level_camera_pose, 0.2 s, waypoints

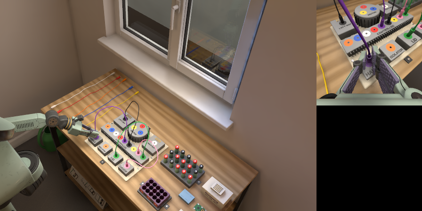R -292 1307 1053, 78 61 14, 18 1 -98, 11. Base. Camera 2170, 3 71 70, 100 -4 0
R427827513578561514518501402011 B500500500

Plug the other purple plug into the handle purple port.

R427828513577562514518500402006
